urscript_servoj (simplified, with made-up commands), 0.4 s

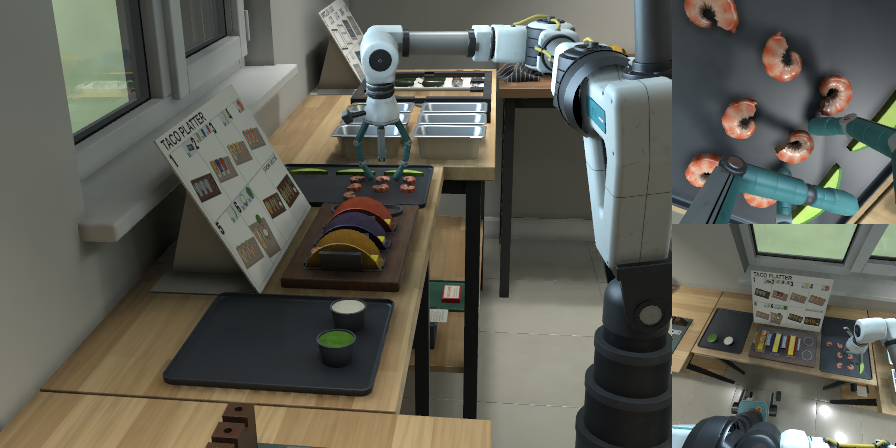R joints 99 95 -91 99 -100 93 -85, 401 -590 17, -1 -18 -98, -4 -98 18, 64, tips 0 53 154, 27 15 199, -27 15 200. Torso joints 278. Camera 385 1229 614, 6 -93 -36, -100 -5 -4
servoj([1.7335, 1.6589, -1.5929, 1.7210, -1.7523, 1.6270, -1.4775])
rq_move(162)
set_thumb([0.000, 0.053, 0.154])
set_index([0.027, 0.015, 0.199])
set_middle([-0.027, 0.015, 0.200])
set_torso([0.278])

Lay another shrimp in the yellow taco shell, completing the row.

servoj([1.7296, 1.6603, -1.5954, 1.7229, -1.7524, 1.6200, -1.4757])
rq_move(165)
set_index([0.024, 0.014, 0.200])
set_middle([-0.024, 0.014, 0.200])
